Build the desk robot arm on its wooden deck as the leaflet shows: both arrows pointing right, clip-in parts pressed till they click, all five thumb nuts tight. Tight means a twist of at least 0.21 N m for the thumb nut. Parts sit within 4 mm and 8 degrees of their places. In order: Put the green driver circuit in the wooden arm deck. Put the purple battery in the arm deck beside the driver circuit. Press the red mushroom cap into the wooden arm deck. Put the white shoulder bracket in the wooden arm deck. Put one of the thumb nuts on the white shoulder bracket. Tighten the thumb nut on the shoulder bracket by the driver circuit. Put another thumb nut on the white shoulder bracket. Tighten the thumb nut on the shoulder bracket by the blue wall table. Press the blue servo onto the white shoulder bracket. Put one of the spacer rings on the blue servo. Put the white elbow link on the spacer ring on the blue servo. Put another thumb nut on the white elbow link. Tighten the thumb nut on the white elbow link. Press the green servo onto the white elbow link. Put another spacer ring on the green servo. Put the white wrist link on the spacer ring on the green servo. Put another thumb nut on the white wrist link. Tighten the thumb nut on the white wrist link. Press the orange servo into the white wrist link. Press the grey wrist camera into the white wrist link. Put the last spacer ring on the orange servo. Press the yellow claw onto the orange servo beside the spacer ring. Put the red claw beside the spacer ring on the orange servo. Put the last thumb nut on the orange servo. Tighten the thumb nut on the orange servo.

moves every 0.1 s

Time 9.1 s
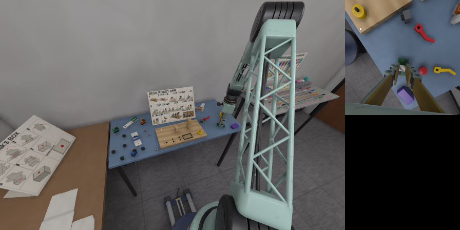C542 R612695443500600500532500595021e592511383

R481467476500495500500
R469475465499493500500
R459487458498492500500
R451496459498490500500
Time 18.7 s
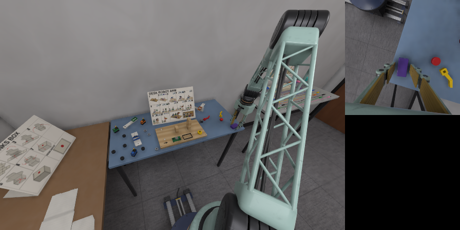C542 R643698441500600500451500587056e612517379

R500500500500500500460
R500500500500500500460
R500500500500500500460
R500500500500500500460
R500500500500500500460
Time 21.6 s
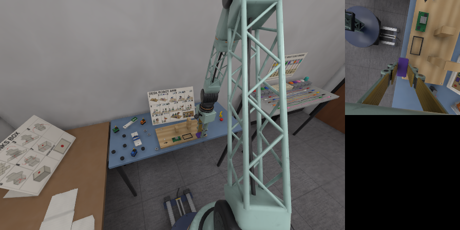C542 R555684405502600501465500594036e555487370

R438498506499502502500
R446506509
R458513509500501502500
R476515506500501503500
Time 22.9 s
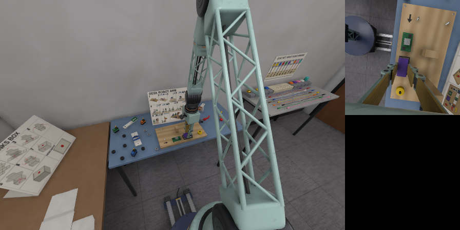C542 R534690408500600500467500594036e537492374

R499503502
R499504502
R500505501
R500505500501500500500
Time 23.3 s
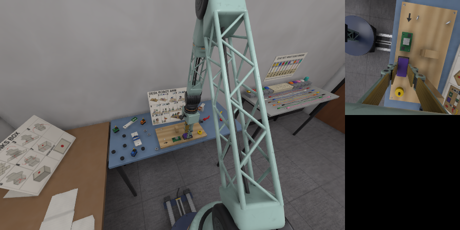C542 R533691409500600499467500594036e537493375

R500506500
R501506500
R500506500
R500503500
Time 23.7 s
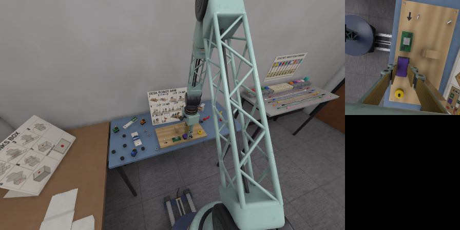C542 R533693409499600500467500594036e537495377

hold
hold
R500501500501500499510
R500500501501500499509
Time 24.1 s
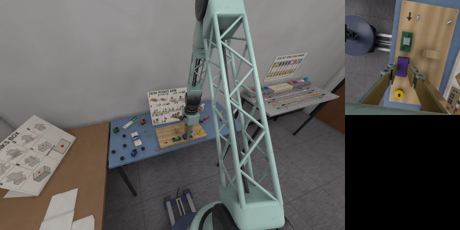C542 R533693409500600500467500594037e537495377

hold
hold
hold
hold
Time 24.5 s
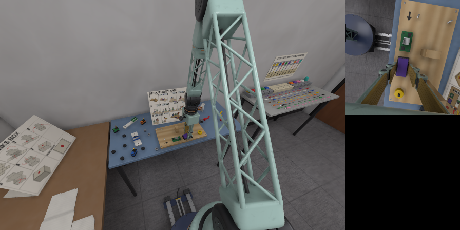C542 R533693409500600500467500594045e537495377

hold
R500491500
R503483499500500500507
R517479498500499500500
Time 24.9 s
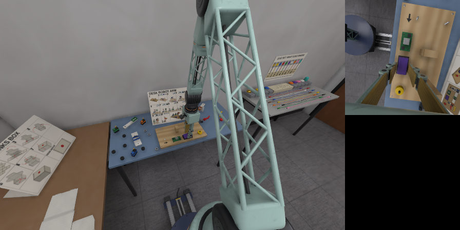C542 R534688409500600501467499594045e537492374

R534482499499498500500
R549489503499497500500
R555496507499497500500
R557501517500496500500
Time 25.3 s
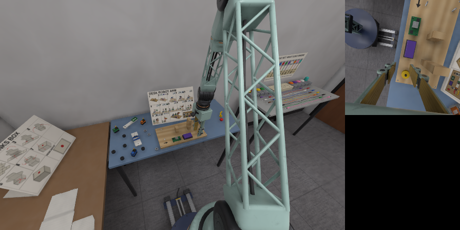C542 R555684411499600500463499593052e552488371

R555500526500496499500
R552501532500496498500
R550501536500495498500
R548501538500495498500
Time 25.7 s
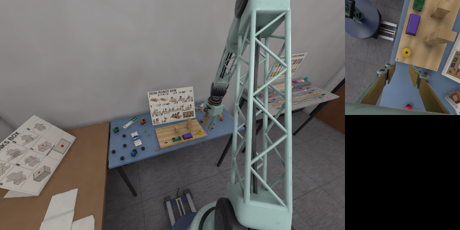C542 R577684425498600499456500590052e568493374

R547500539501495498500
R546501540501495498500
R546501541502495498500
R545502542502495498500
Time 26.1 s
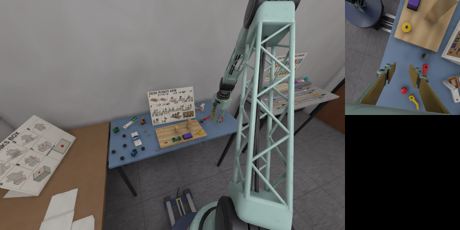C542 R596684442499600499450500586052e580500378

R545501542502495498500
R545503541502496498500
R543506539502497498500
R535512532502498498500
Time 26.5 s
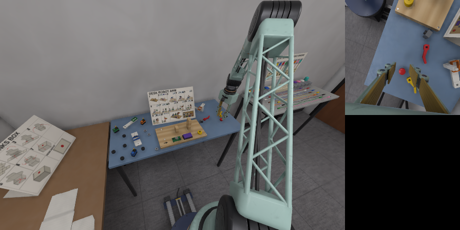C542 R614686458499600498445501583052e590512384

R524517523502498499500
R512516512
R504511504502500498500
R499505500
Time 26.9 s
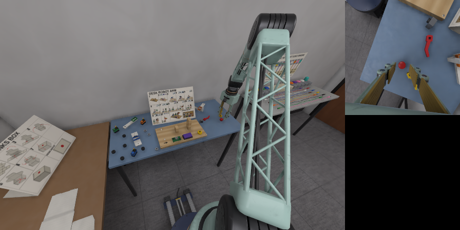C542 R619691463499600499444500583052e594520388

hold
hold
hold
hold
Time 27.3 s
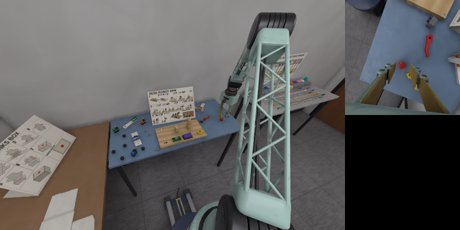C542 R619691463500600500444500583052e594519388

R501504500
R501508500
R501514499
R501516499
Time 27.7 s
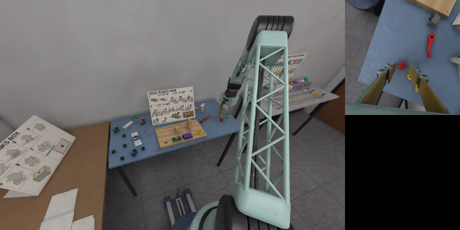C542 R619695463500600500444500583052e594521389

R501514499
R500509500
R500503500501500500500
hold
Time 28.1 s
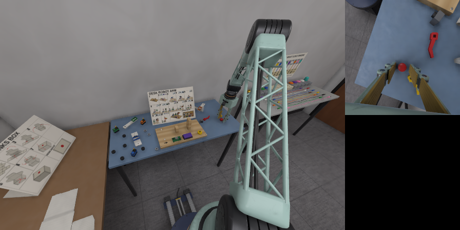C542 R619699462500600500444500583052e595524390

hold
R500500500500500500460
R500500500500500500460
R500500500500500500460
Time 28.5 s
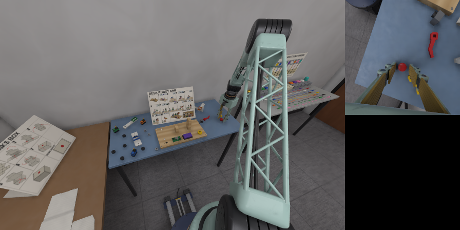C542 R619699462500600501444500583044e595524390

R500500500500500500460
R500500500500500500462
hold
hold
hold
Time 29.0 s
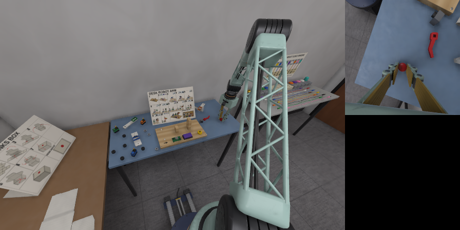C542 R619699462500600501444500583030e595524390

R498491499
R494483496
R482478486500498500500
R468481476499496500500
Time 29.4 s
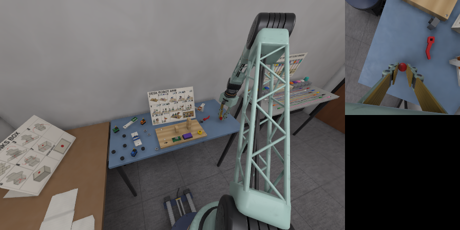C542 R616693460500600501443499582029e592518387

R456483468499495500500
R451486465498494500500
R449490463498493501500
R449491463497492501500
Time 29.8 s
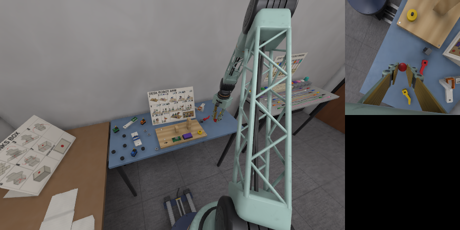C542 R596687445501600503436499577029e580503381

R448491463497492502500
R449491463497493502500
R449492463498493502500
R451494464498494501500
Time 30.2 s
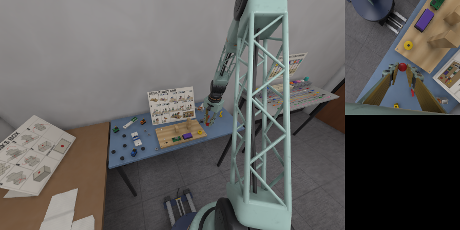C542 R575683430501600502428499569029e566493375

R457502469498495501500
R467510477498496502500
R482513487
R494510495
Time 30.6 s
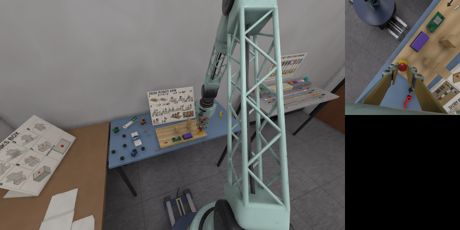C542 R561686419501600501424500565029e557491374

R500506500
hold
R500501501
hold
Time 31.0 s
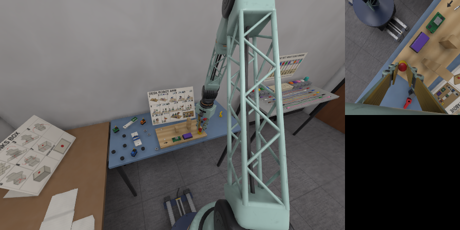C542 R560687419500600500424499565029e558493375

hold
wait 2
R500502500
R500504500500500499500
R500504500
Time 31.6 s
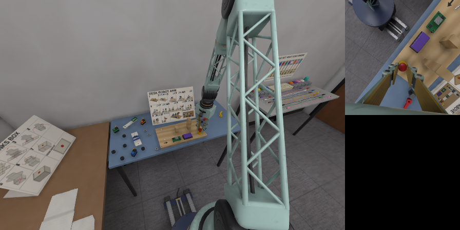C542 R560688419500600500424500565029e558494376

R500504500
R500504500
R500504500
R500503500
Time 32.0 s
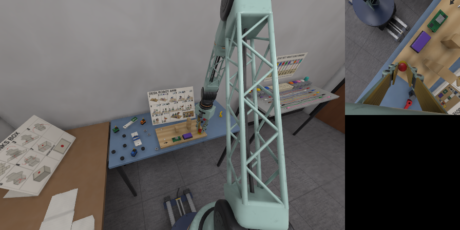C542 R560690419500600500424500565029e557495377

R500504500
R500504500
R500504500
R500506500
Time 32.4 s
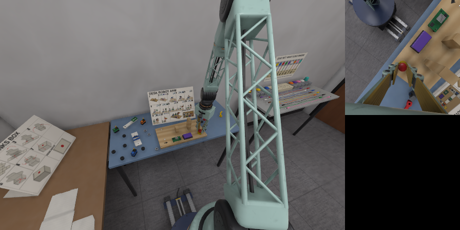C542 R561691419501600500424501565029e557496378

R500507500
hold
hold
R500502500
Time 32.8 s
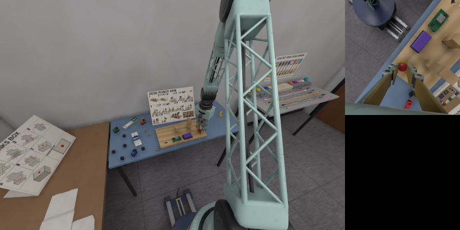C542 R560691419501600500424501565029e557496378

R500498500
R500497500
hold
hold
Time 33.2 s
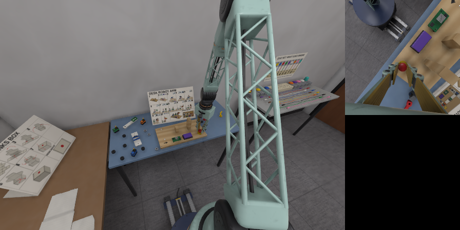C542 R561691419501600500424501565029e557495377

R500499500500500501510
R500500500
hold
hold
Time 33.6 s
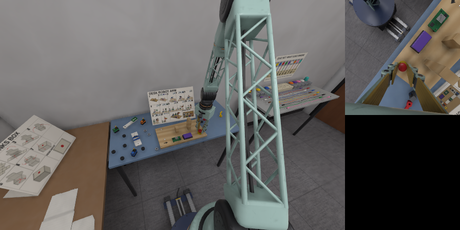C542 R560691419501600500424501565040e557496378

hold
hold
hold
hold
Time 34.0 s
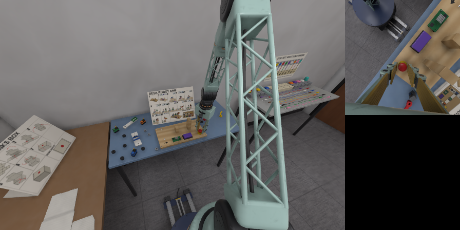C542 R560691419500600500424500565040e557496378

R500492500
R498483498500499500511
R485478491500494500500
R470482482500487500500
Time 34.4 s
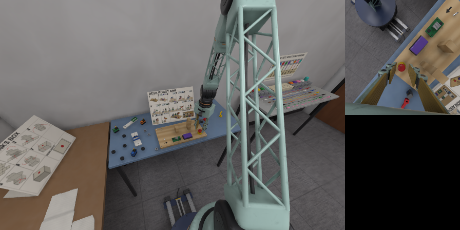C542 R556684417500600501420500561051e555491373

R457490475500480500500
R451497473499474500500
R447501477499470500500
R444502481499467500500
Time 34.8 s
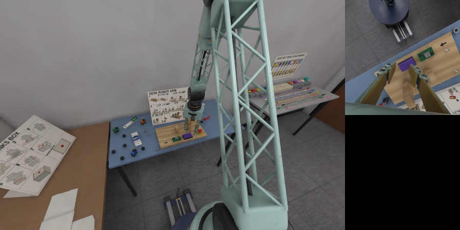C542 R535682406501600501403501525051e540486368

R444502487499465501500
R443503492498464501500
R444502495498463501500
R444502497499461501500
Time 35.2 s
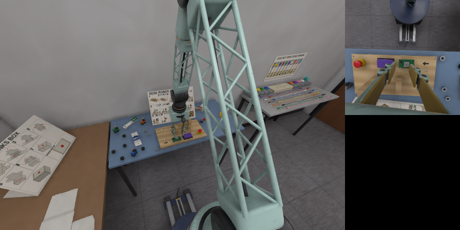C542 R512683403502600501404502472051e522486366

R445502499499461502500
R445502502499461502500
R445502503499461502500
R444502502499461502500
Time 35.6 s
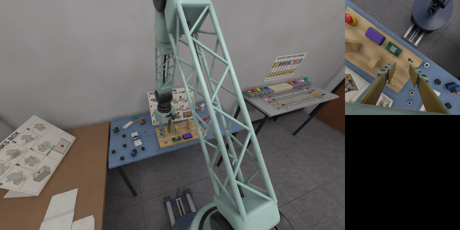C542 R488683403502600500436502423051e506489363

R445502502499462502500
R445502503500463502500
R444502503500464502500
R443502503500464502500
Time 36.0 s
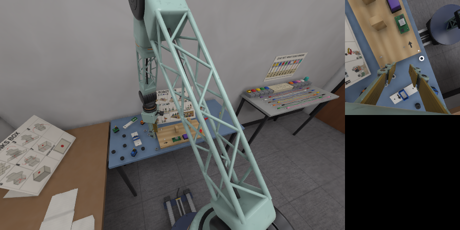C542 R465684404502600500485501401051e491493360

R442502503499466502500
R442502503499468502500
R441504503500470502500
R443507503501474502500
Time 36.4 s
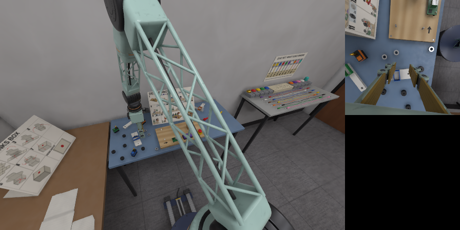C542 R440685405502600500532499405051e476498357

R453513502501481502500
R467517502500487502500
R483516502500493503500
R494511501
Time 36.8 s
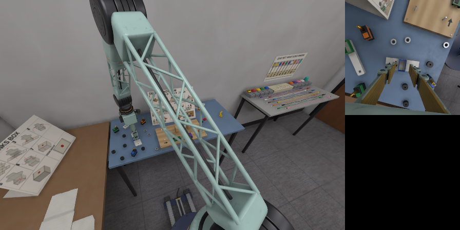C542 R428691405502600500547499412051e466506357

R501505500
R501502501
hold
hold
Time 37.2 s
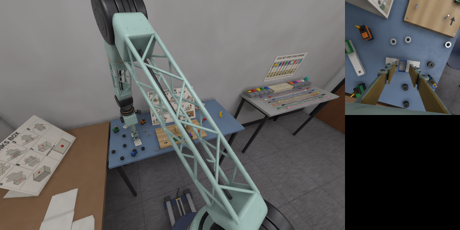C542 R428692405500600500547500412051e467507358

R500500500
hold
hold
R500503500
R500506500
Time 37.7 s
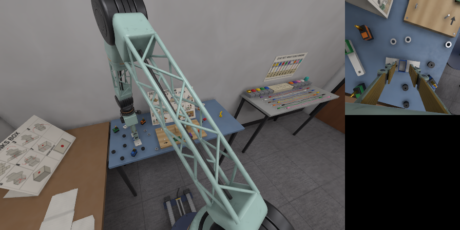C542 R428693405500600500547500412051e467507358

R499510500
R499512500500499500500
R500510500
R500507500
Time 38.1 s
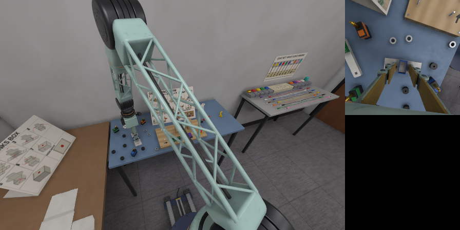C542 R428697405500600500548500412051e465510359

hold
hold
hold
R500500500500500500460
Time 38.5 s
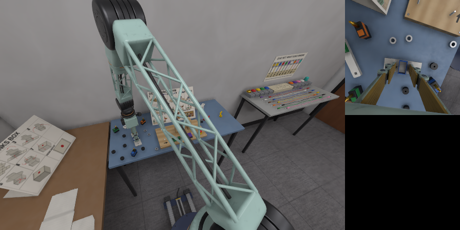C542 R428698405500600500548500412051e465511360

R500500500500500500460
R500500500500500500460
R500500500500500500460
R500500500500500500469
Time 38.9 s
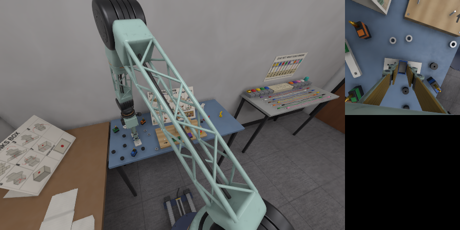C542 R428698405500600500548500412029e465511360

hold
hold
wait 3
R502492500500502500500
R505484501500505500500
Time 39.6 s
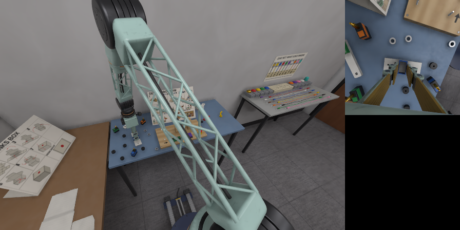C542 R429696405500600500546500411029e466510359

R513480502500516500500
R521484503500528500500
R525487503499537500500
R525490503499540500500
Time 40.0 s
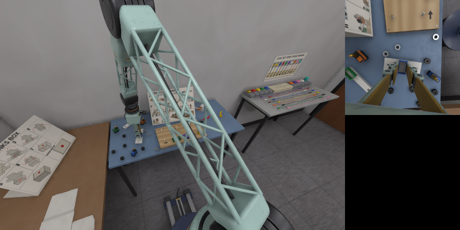C542 R437689407499600501503501400029e472503358

R525493504499541499500
R523494504499541499500
R522496503500541499500
R521497503500541499500
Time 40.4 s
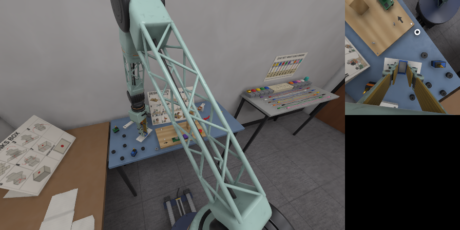C542 R447687408499600500445500417029e479500360

R520496503500541499500
R520495503499541499500
R520496502499541499500
R520496503500542499500
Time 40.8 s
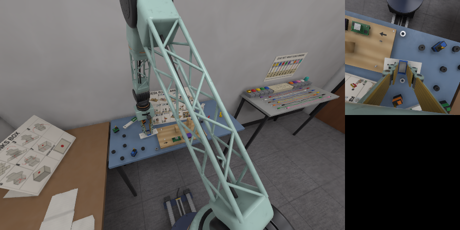C542 R456685410500600500407500464029e485497361

R520496503500542499500
R520496503500541500500
R521497503500541500500
R522496503500541499500
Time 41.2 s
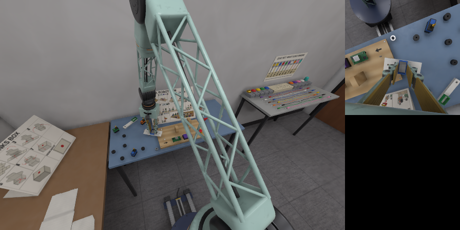C542 R465684411499600500403499526029e490495362

R522495503500541499500
R523496504500542499500
R525498504500542499500
R527500504500541499500
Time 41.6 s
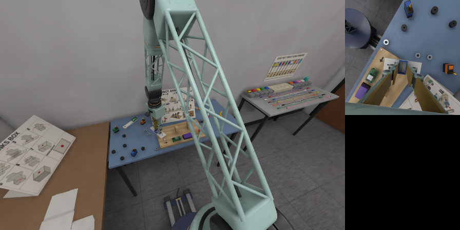C542 R475682413500600500437500577029e497493363

R527505504500536499500
R523510503500529500500
R514511502500516500500
R505509500500505499500
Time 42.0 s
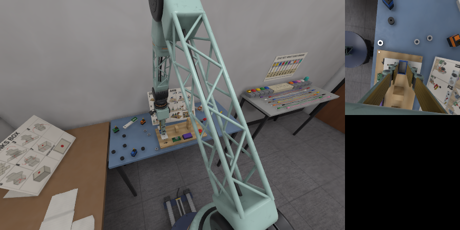C542 R483686414499600500467500594029e503494367

R500505500
hold
R500500500
hold
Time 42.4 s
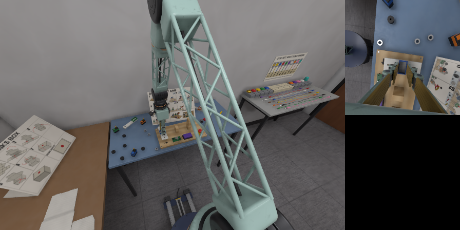C542 R483687414501600500467500594029e502495368

hold
hold
R500499500500501500500
hold
R500501500
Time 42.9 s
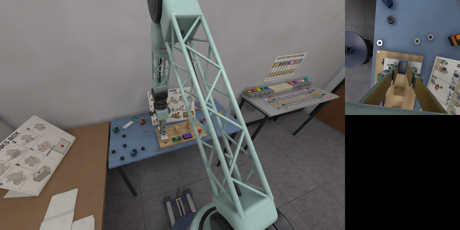C542 R483687414500600500468500595029e502495368

R500503500500500501500
R500504499
R501504499
R500505500501501500500
